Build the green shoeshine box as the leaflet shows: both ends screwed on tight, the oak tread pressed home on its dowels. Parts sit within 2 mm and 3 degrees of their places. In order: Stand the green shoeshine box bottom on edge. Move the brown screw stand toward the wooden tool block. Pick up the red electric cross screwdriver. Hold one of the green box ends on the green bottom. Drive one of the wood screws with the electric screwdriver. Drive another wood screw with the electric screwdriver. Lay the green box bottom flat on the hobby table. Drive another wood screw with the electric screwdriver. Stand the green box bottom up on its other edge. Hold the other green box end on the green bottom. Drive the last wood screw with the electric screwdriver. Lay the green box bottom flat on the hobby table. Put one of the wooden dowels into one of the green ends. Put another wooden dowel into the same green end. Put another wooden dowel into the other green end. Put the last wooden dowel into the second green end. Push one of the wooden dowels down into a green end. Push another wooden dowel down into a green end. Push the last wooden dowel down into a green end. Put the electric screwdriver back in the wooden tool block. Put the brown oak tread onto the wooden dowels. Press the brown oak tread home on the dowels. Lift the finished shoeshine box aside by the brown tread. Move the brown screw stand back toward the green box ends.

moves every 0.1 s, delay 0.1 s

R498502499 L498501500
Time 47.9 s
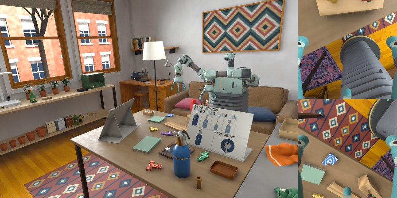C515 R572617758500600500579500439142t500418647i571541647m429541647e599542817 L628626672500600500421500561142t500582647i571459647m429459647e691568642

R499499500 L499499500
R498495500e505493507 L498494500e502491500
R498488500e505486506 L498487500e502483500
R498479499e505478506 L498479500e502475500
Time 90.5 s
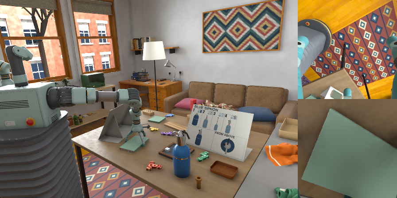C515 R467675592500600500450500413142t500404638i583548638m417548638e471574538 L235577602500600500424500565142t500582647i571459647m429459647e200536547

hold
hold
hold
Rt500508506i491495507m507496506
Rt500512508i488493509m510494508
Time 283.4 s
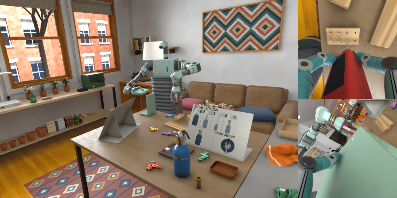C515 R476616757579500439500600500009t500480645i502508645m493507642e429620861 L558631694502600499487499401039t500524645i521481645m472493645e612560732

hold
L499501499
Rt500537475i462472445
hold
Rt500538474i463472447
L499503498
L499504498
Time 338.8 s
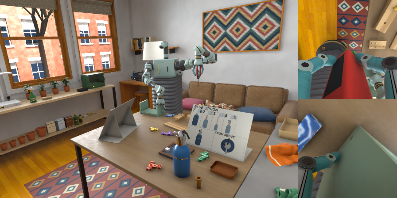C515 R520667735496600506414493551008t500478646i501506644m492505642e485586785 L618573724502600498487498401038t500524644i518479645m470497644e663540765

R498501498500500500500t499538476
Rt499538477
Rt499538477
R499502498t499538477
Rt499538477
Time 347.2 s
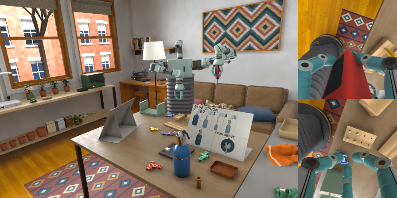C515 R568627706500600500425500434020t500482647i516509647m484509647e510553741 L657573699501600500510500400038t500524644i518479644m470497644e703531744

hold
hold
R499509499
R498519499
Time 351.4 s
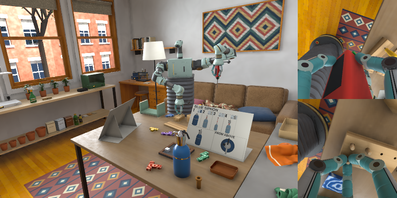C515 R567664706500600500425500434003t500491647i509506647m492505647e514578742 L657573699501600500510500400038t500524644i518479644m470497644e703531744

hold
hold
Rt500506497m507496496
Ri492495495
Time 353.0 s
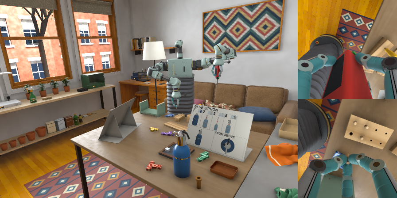C515 R558645713500600499425500434003t500491647i509505647m492504646e500563744 L657573699501600500510500400038t500524644i518479644m470497644e703531744

R453463539
R453464539
R452467539
R451471540
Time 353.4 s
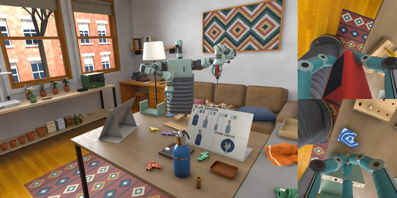C515 R541631727500600499425500434003t500491647i509505647m492504646e478551757 L657573699501600500510500400038t500524644i518479644m470497644e703532744

R451477541
R450483541
R450490541
R449496542
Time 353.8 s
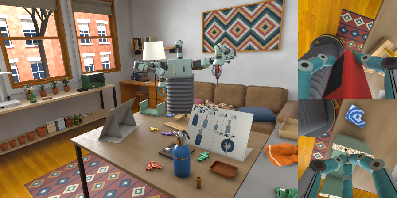C515 R524623741500600500425500434003t500491647i509505647m492504646e462546773 L657573699501600500510500400038t500524644i518479644m470497644e703532744

R448503543
R447510544
R447515544
R447518544
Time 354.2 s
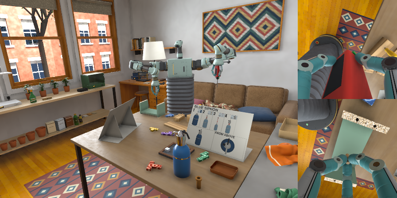C515 R507623755500600500425500434003t500491647i509505647m492504646e450547794 L657573699501600500510500400038t500524644i518479644m470497644e703532744

R447520544
R447521544
R453519540
R461516533
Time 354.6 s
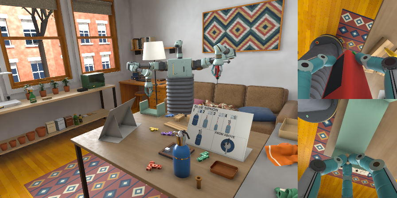C515 R489629769500600500425500434003t500491647i509505647m492504646e443553819 L657573699501600500510500400038t500524644i518479644m470497644e703532744

R473511522
R485507511
Rt500508496i491493495m508496496
hold
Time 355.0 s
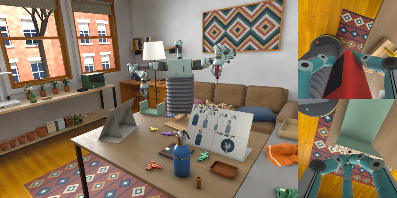C515 R480633777500600500425500434003t500491647i509505647m492504646e442556829 L657573700501600500510500400038t500524644i518479644m470497644e703532744

hold
hold
hold
hold
R500501499
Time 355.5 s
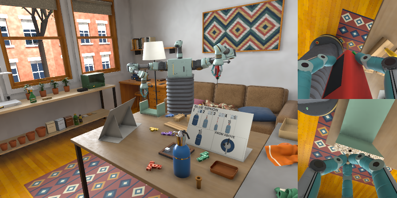C515 R480633777500600500425500434003t500491647i509505647m492505647e442556829 L657573699501600500510500400038t500524644i518479644m470497644e703532744

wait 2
R500502499
R498507496
R497512494499500500500
R496515494
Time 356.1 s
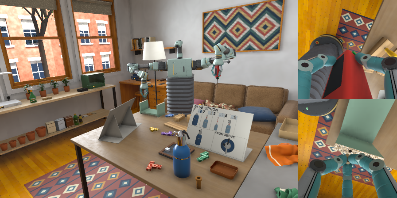C515 R480634776500600500425500434003t500491647i509505647m492505647e442557829 L657573699501600500510500400038t500524644i518479644m470497644e703532744

R497514495
R498510497
hold
hold
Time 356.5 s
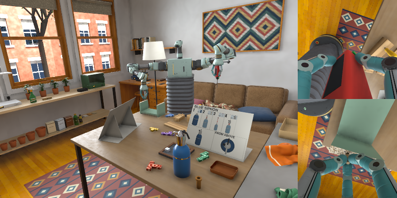C515 R479637775500600499425500434003t500491647i509505647m492505647e442557828 L657573699501600500510500400038t500524644i518479644m470497644e703532744

hold
R500504499
R499506499501500500500
R500508499
R500508500
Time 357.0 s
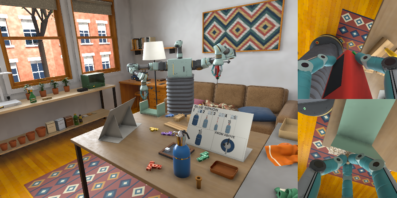C515 R479638775500600500425500434003t500491647i509505647m492505647e442557827 L657573699501600500510500400038t500524644i518479644m470497644e703532744

hold
hold
hold
R499502498
hold
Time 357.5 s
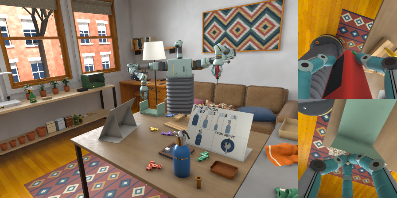C515 R480639775500600500425500434003t500491647i509505647m492505647e442558827 L657573699501600500510500400038t500524644i518479644m470497644e703532744

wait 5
Rt501507497i490494494m507495496
Rt501507497
Rt500503498i495497497m503498498
R500502499t500500499i501500500m500501500
Rt500499500i502501500m499501500
Rt500498500i503502500m498502500
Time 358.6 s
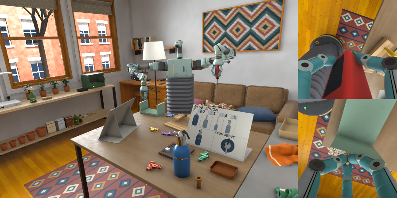C515 R480639775500600500425500434006t500490647i510505647m491505647e442558827 L657573699501600500510500400038t500524644i518479644m470497644e703532744

Rt500496500i503502500m497502500
Rt500494500i504503500m495503500
R499501499m496502500
Ri501501500m498501500
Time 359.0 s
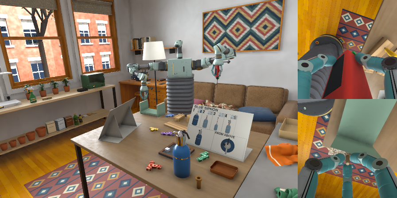C515 R480639775500600500425500434016t500484647i514508647m486508647e442558827 L657573699501600500510500400038t500524644i518479644m470497644e703532744

hold
hold
R499498499
R500493499
R505487494t500499500i501501500m498501500e500501507
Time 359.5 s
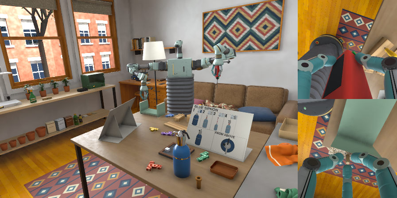C515 R480638775500600500425500434017t500483647i514508647m486508647e442558827 L657573699501600500510500400038t500524644i518479644m470497644e703532744

R514483486500501500500
R526484474501503500500m499501500
R537489463501505500500
R545494455501506500500
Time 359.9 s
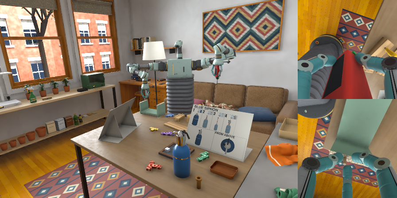C515 R487632769500600500423500436019t500483647i515509647m485509647e443555817 L657573700501600500510500401038t500524644i518479644m470497644e703532744

R549498451500506499500
R550499451500506499500
R550499452500506499500
R550501452500507500500
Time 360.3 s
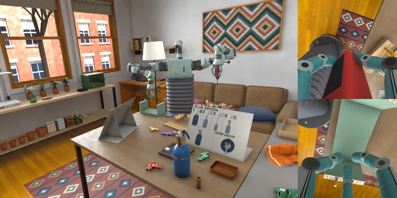C515 R503631754500600501419501442019t500483647i515509647m485509647e450554792 L657573699501600500510500400038t500524644i518479644m470497644e703532744

R550504452500507500500
R549507452500506500500
R549511452500506499500
R548514453499506499500
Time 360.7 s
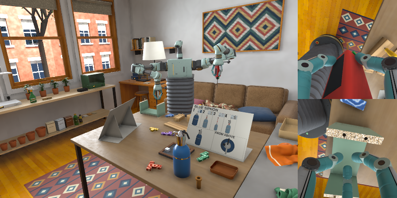C515 R518632741500600501415500448019t500483647i515509647m485509647e459555776 L657573699501600500510500400038t500524644i518479644m470497644e703532744

R548517453499506499500
R547520454499506500500
R546523454499506500500
R546526455499506500500
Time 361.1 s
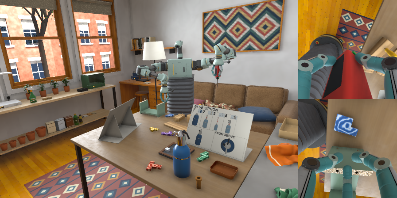C515 R537638724500600501411500455019t500483647i515509647m485509647e479561756 L657573699501600500510500400038t500524644i518479644m470497644e703532744

R546527455499505500500
R546527454499505500500
R546527454499506500500
R541525459499505500500
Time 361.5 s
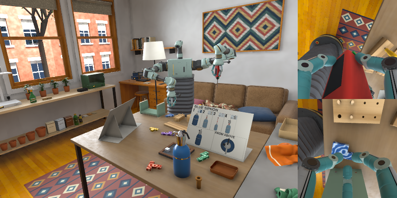C515 R553647710500600501408500460019t500483647i515509647m485509647e497569745 L657573699501600500510500400038t500524644i518479644m470497644e703532744

R534521466499504500500
R522514477499503499500
R511508487
R503504494
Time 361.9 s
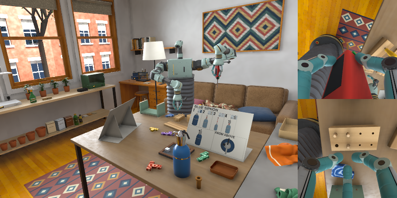C515 R562652701500600501407500464019t500483647i515509647m485509647e510573742 L657573699501600500510500400038t500524644i518479644m470497644e703532744

hold
hold
hold
R499507498
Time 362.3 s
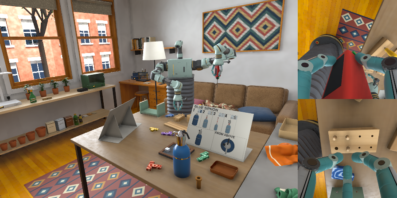C515 R562652701501600500407501465019t500483647i515509647m485509647e510574742 L657573699501600500510500400038t500524644i518479644m470497644e703532744

R499513498
R498521498
R497526497
R497527498
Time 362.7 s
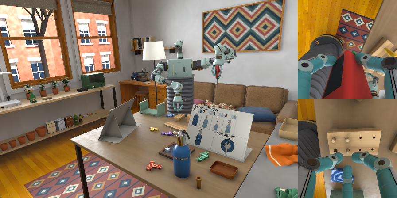C515 R562657701500600500407501464019t500483647i515509647m485509647e511577742 L657573699501600500510500400038t500524644i518479644m470497644e703532744

R498524498
R498518498
R499514498
hold
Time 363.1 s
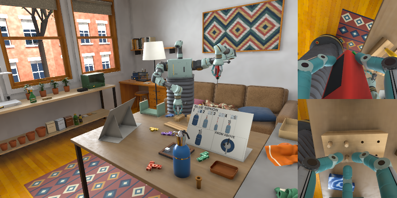C515 R562663700500600500407501464019t500483647i515509647m485509647e513581743 L657573699501600500510500400038t500524644i518479644m470497644e703532744

hold
hold
Rt500505500i496498500m504498500
Rt500506500i495497500m505497500
Rt500506500
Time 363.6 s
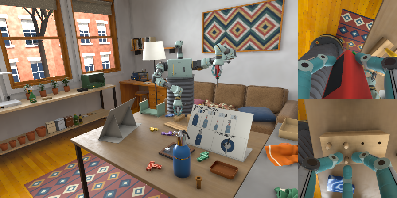C515 R562664700500600500407500464018t500483647i515509647m485509647e513582743 L657573699501600500510500400038t500524644i518479644m470497644e703532744

Rt500506500i495497500m505497500
Rt500506500i495497500m505497500
Ri495497500m505497500
Rt500503498i497498498m503498498
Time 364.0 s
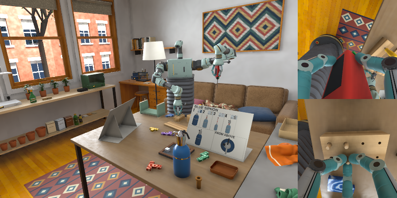C515 R562664700501600500407500464005t500491648i509506648m491506648e513582743 L657573699501600500510500400038t500524644i518479644m470497644e703532744

Rt500506496i493495495m507496495
Rt500508495i490494493m509494493
hold
Ri491495495m508495495
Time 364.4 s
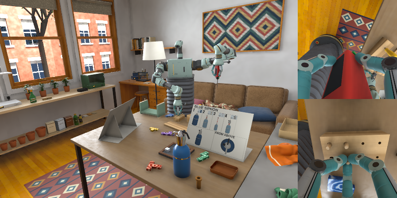C515 R562664700501600500407501464003t500491647i509505647m491505647e513582743 L657573699501600500510500400038t500524644i518479644m470497644e703532744

hold
hold
R499499498
R499496498
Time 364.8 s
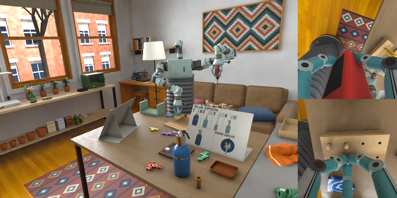C515 R562664700500600500407500464003t500491647i509505647m491505646e513582743 L657573699501600500510500400038t500524644i518479644m470497644e703532744

R499491498
R499486499
R498477499
R495470501
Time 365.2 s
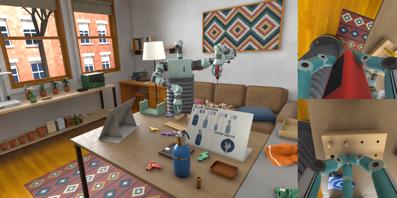C515 R562660700500600500407500464003t500491647i509505647m491505646e512578742 L657573699501600500510500400038t500524644i518479644m470497644e703532744

R486464508e473473504
R474462517
R462462526501500500500
R454463532
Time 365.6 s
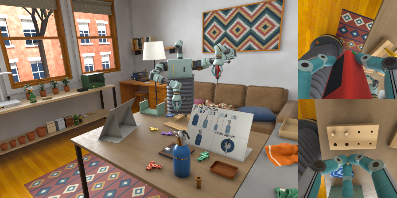C515 R557648704500600500407500465003t500491647i509505647m491505646e501570744 L657573699501600500510500400038t500524644i518479644m470497644e703532744

R451463535
R450463536
R451464536
R450465536
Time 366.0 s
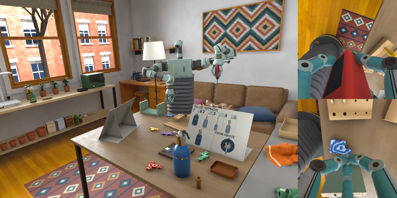C515 R541636715500600500407500464003t500491647i509505647m491505646e482560753 L657573699501600500510500400038t500524644i518479644m470497644e703532744

R450469536
R449473537
R448480538
R448485538
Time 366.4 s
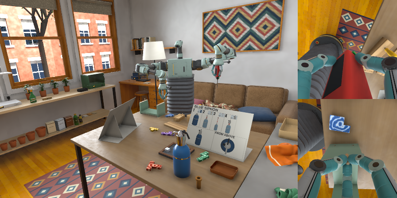C515 R527626725500600500407500464003t500491647i509505647m491505646e470553763 L657573699501600500510500400038t500524644i518479644m470497644e703532744

R447492538
R446499539
R445506539
R444512540
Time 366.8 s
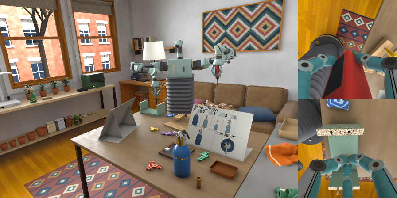C515 R507622740500600500407501464003t500491647i509505647m491505646e454551785 L657573699501600500510500400038t500524644i518479644m470497644e703532744

R444516540
R444519541
R444521541
R446521540
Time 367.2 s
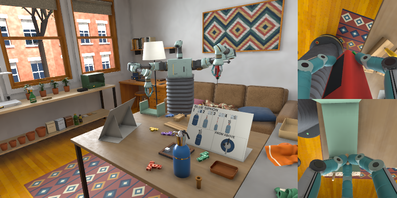C515 R488627753501600500407501464003t500491647i509505647m491505646e445554807 L657573699501600500510500400038t500524644i518479644m470497644e703532744

R453518534
R463514527
R477509516
R489505507500500501500
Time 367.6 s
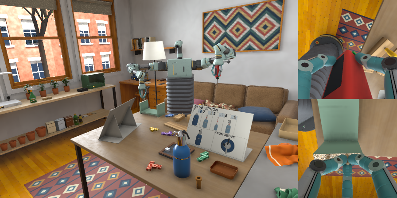C515 R473632764501600500407501464003t500491647i509505647m491505646e442557822 L657573700501600500510500400038t500524644i518479644m470497644e703532744

hold
R499502499
Rm509496496
hold
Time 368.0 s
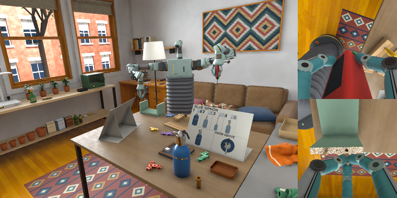C515 R472632765500600500407500464003t500491647i509505647m491505646e442557823 L657573699501600500510500400038t500524644i518479644m470497644e703532744

R499505499
R499510499
R500514499
R500515499
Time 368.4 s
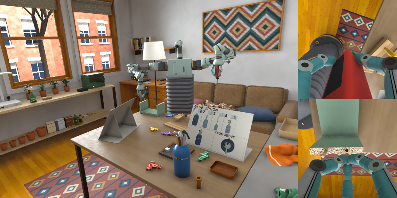C515 R471634765500600500407500464003t500491647i509505647m491506647e442558823 L657573699501600500510500400038t500524644i518479644m470497644e703532744

R500512499
hold
hold
hold
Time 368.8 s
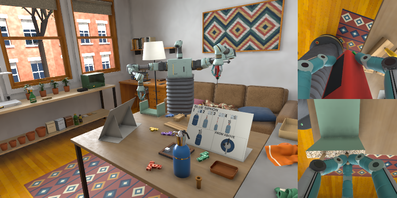C515 R472637765500600500407500464003t500491647i509505647m491506647e442559822 L657573699501600500510500400038t500524644i518479644m470497644e703532744

hold
R499503499
hold
R499505499
R500506499499500500500
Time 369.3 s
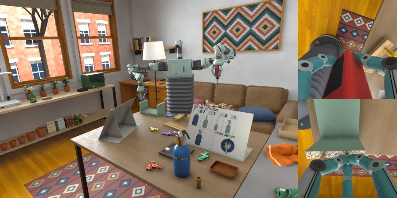C515 R471638765500600500407500464003t500491647i509505647m491506647e442559822 L657573699501600500510500400038t500524644i518479644m470497644e703532744

R500506499
R501506499
R500506499
R500506499
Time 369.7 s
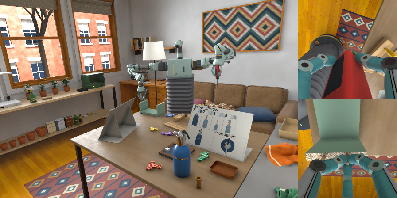C515 R472639765500600499407499464003t500492647i509505647m492506647e442559822 L657573699501600500510500400038t500524644i518479644m470497644e703532744

hold
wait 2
R499502499
hold
hold
